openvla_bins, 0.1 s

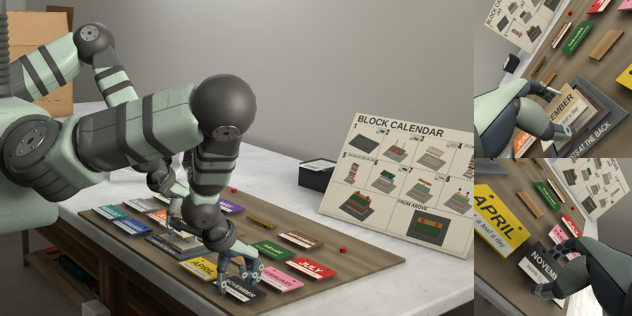R 0 246 1224, -3 97 25, 79 -14 60, 55, tips 12 6 104, 20 73 105, 5 73 105, -8 34 54. L -121 156 1429, -5 96 28, -79 13 -60, 54, tips 13 -6 104, 20 -73 105, 5 -73 105, -8 -35 49. Base. Camera 566, 4 -97 -25

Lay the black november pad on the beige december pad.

128 128 128 128 128 128 126 128 128 128 128 127 128 128 128 128 128 128 128 128 134 129 128 128 128 126 128 130 128 128 128 128 128 128 128 128 128 128 128 128 128
